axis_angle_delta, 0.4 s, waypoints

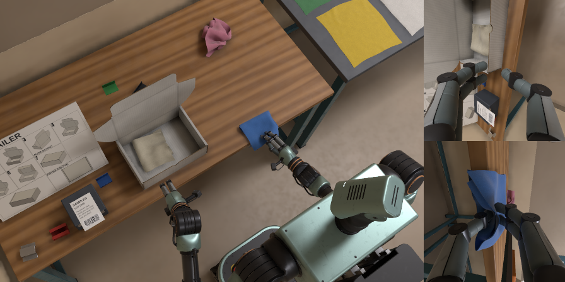R 474 -183 808, 97 10 -20, 21 0 98, 0, tips 0 -9 147, 12 7 147, -12 8 148. L 450 271 976, 64 -13 -76, -77 -1 -64, 22, tips 0 20 145, 12 -19 146, -12 -19 146. Base. Camera 75 463 2476, 28 -25 -93, -56 -83 6

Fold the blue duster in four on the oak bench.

right position: 0.0 -0.1 -0.4; rotation: 0.55 0.82 -0.13 0.1; gripper: 5.5; thumb: 0.0 -3.1 -0.1; index: 0.0 2.8 -0.1; middle: 0.0 2.5 -0.1
left position: 0.0 0.0 0.0; rotation: -0.61 -0.35 -0.71 0.4; gripper: 2.3; thumb: 0.0 0.1 0.0; index: 0.0 0.0 0.0; middle: 0.0 0.1 0.1
base: 0.0 -0.1 0.0
